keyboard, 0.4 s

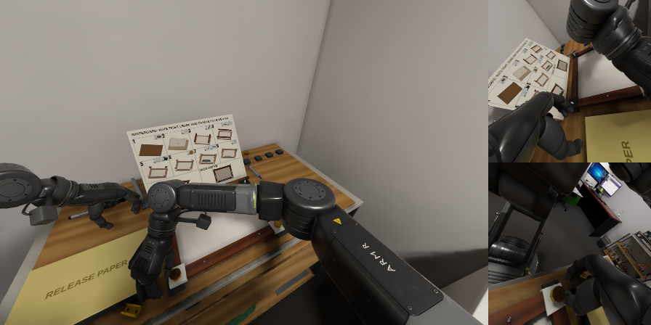R -195 478 160, 0 100 0, -35 0 -94, 19, tips 11 36 121, 24 70 125, 6 69 126, -10 40 66, -21 39 60. L -346 399 288, 0 100 0, -61 0 -79, 51, tips 15 -13 124, 24 -80 126, 6 -80 126, -10 -40 66, -21 -39 60. Base. Head 0 30. Camera 533, 0 58 81, 100 0 0

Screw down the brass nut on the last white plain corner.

R> d13 f1 w8 z18 thumb 4 -8 0 L> d1 w1
